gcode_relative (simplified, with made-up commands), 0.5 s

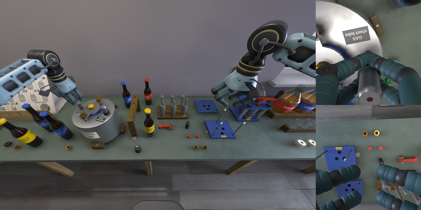R 436 -260 1072, 0 0 -100, 2 100 0, 16, tips 18 -16 109, 19 17 109, -19 16 109, -19 -16 109. L 561 425 971, 3 -1 -100, 44 90 1, 0, tips 19 2 129, 19 -4 129, -19 -9 130, -19 10 131. Base. Head 0 45. Camera 135 0 1369, 70 0 -71, 0 -100 0

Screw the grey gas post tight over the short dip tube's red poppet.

T1 G91 G1 X0.0 Y0.0 Z0.0 A0.0 B0.0 C0.0 S16.9
T2 G91 G1 X0.4 Y0.3 Z-30.8
